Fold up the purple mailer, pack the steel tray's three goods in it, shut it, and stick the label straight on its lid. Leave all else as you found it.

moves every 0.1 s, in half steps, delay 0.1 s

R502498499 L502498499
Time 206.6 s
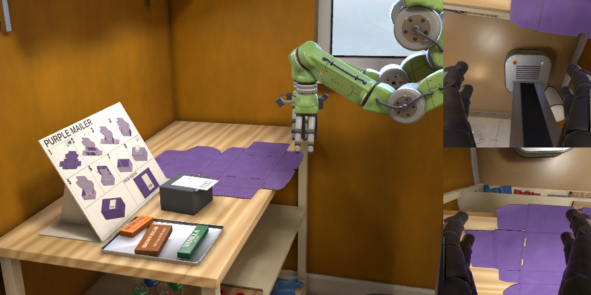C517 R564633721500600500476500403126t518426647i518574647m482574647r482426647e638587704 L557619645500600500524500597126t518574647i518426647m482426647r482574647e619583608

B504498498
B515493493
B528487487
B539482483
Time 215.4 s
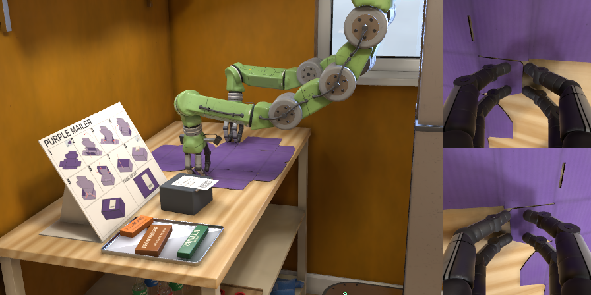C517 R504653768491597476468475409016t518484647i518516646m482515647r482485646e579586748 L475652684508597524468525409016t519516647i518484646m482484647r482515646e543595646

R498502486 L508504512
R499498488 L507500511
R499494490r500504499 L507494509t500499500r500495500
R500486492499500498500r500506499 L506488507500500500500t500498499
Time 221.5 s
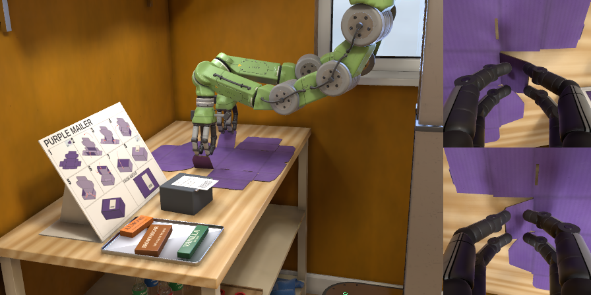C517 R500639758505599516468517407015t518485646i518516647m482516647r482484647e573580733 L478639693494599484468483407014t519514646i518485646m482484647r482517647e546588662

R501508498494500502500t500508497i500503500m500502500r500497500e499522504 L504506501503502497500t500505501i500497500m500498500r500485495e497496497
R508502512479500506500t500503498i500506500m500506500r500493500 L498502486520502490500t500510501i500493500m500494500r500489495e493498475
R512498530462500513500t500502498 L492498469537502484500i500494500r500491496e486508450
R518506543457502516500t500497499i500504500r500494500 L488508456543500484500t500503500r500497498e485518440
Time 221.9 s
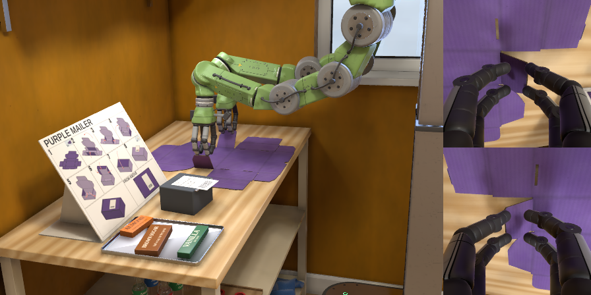C517 R501639760503600506468507406016t519488645i518519647m482519647r482481647e574583738 L478639692498600494467493406025t519521647i518481647m482481647r482510643e545589656

R519518547459502517500t500492502r500498500 L484518450542500486500r500510503e487514439
R519534540461500515500t500492502e510508530 L490532455540500487500r500513504e485516446
R515542533464500514500e507508550 L492542463536500486500r500511503e492508471
R509542518477500508500r500501500 L495544481523500492500
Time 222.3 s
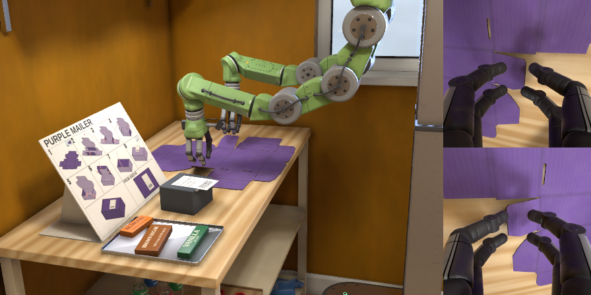C517 R504644767493598479468478408026t519481646i518522647m482522647r482477647e578585747 L475643684507598521468522408028t519523647i518478647m482478647r482516645e544592647

R503538503491500505500 L499540496510500497500
R499524488 L507526511
R496510478 L512508520
R494498471 L514496527
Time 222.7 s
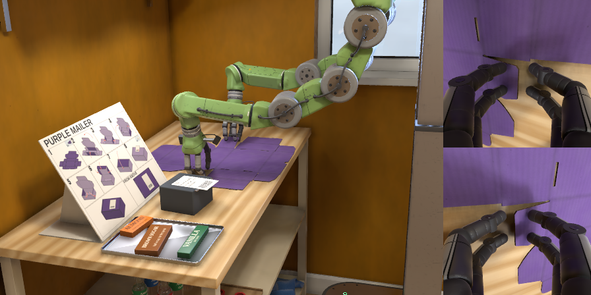C517 R504652768490594469469467411028t519478646i518522647m482522647r482478646e578587750 L475651683511595530469532411028t519522647i518478647m482478647r482521646e543593644

R490490465 L515490531
R492480469 L512480528
R491468475 L510470522
R493462475 L510464522
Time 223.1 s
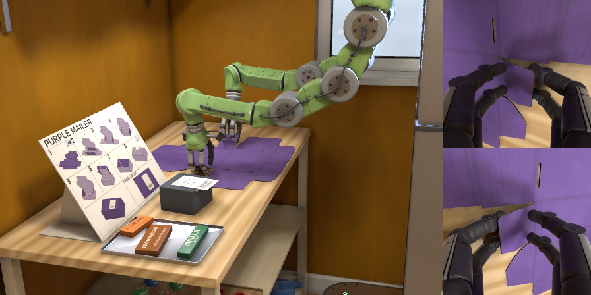C517 R502650762489595469469467411028t519478646i518522647m482522647r482478646e578588747 L477649690511595530469532411028t519522647i518478647m482478647r482521646e544593646

R492462471 L512462528
R490466463 L516466535
R488472458 L517470539
R487482452 L519480545
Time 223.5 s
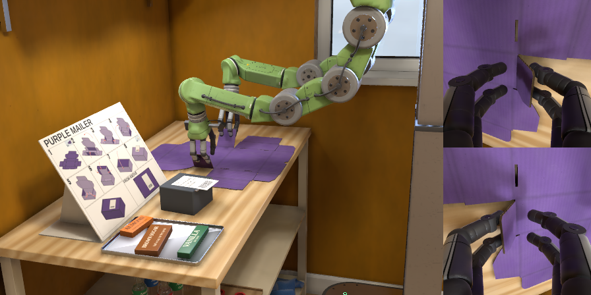C517 R499641755489595469469468411028t519478647i518522647m482522647r482478647e577587743 L480641697511595530469532411028t519523647i518478647m482478647r482522646e545591650

R484492448 L518490549t500499499
R482504451 L520504549
R485514454 L519516545t500498499r500499500
R489524460 L517526539
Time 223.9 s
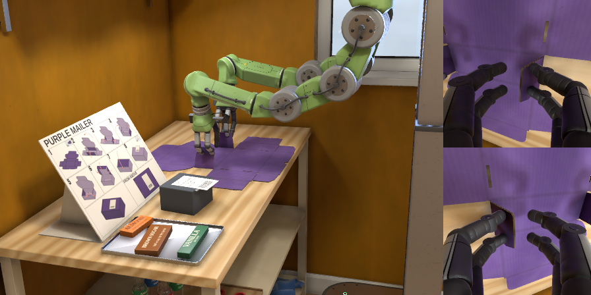C517 R496641745490595469469468411028t519478647i518522647m482522647r482477647e576587740 L483640706511595530469532411028t519523646i518478647m482478647r482522646e545591654

R490532465 L515532531
R493534475 L512534522t500500501
R496530485r500502500 L508530512t500501501
R501506496 L503506503
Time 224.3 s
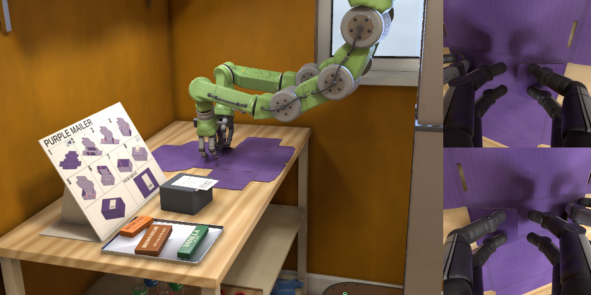C517 R493648738490595469469467411028t519478646i518522647m482522647r482478647e575589737 L486648714511595530469532411027t519521646i518478647m482478647r482522647e546592657

R505474505 L500474494r500499500
R508446512 L498446484
R511432518 L496432478r500501500
R526430532506500498500r500499500 L499430459496500501500r500501500
